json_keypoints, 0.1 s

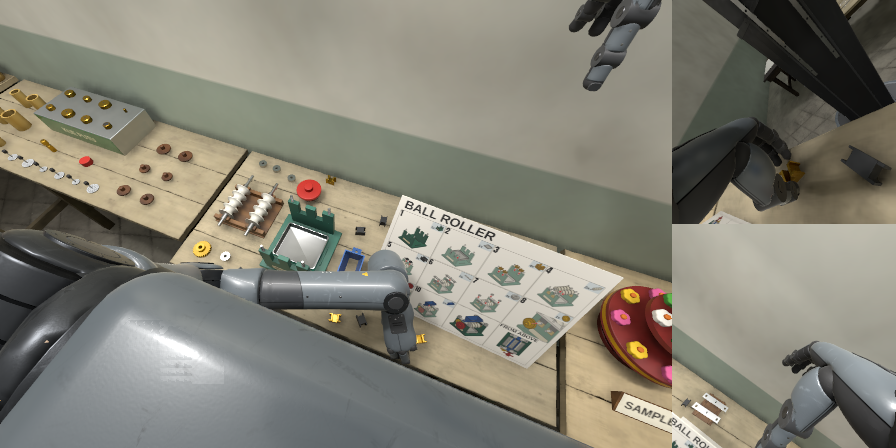R 522 -123 1378, 1 0 -100, 100 0 1, 96, tips 17 -13 122, 29 106 123, 6 107 125, -18 107 121. L 256 -81 827, 14 -27 -95, 90 43 1, 32, tips 17 -23 123, 26 -71 125, 6 -71 125, -13 -40 66. Base. Head 22 60. Camera 112 24 1549, 46 18 -87, 37 -93 0
{"right": {"points": [520.9, -122.8, 1498.4, 463.6, -122.7, 1378.0, 579.6, -122.7, 1378.7], "thumb": [16.8, -12.7, 121.9], "index": [29.1, 106.0, 123.5], "middle": [5.6, 107.0, 124.6], "ring": [-18.0, 106.8, 121.1]}, "left": {"points": [239.0, -48.2, 941.6, 279.1, -69.5, 827.5, 232.3, -91.7, 827.0], "thumb": [16.7, -22.8, 123.4], "index": [25.7, -70.9, 125.0], "middle": [5.6, -71.3, 124.6], "ring": [-13.1, -40.1, 66.3]}, "base": [0.0, 0.0, 0.000], "head": [0.379, 1.051]}

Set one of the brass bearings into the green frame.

{"right": {"points": [520.8, -122.4, 1498.5, 463.5, -122.3, 1378.2, 579.5, -122.3, 1378.8]}, "left": {"points": [238.2, -47.4, 937.6, 275.6, -69.9, 823.5, 234.4, -89.5, 823.0], "thumb": [16.7, -23.7, 123.4], "index": [25.7, -69.9, 125.0], "middle": [5.6, -70.3, 124.6], "ring": [-13.1, -40.1, 67.3]}}
